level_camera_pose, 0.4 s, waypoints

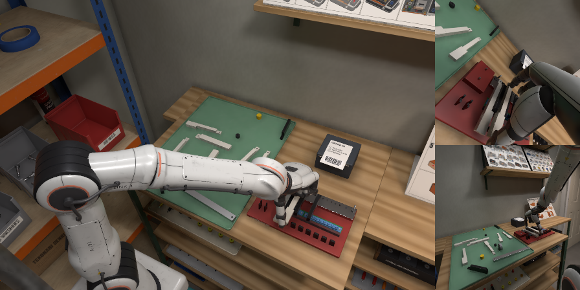R 158 854 574, 18 98 -8, 53 -3 85, 95, tips 22 -14 176, 22 141 177, 9 64 88, -15 61 79, -31 60 72. Base. Camera 1801, -6 71 70, 100 9 0
R539714393518598492553497585095t500500500i500500500m500500500r500500500l500500500 B500500500

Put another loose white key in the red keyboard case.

R539715394522597490552497586080t500509503i500491502m500499500r500500499l501500501
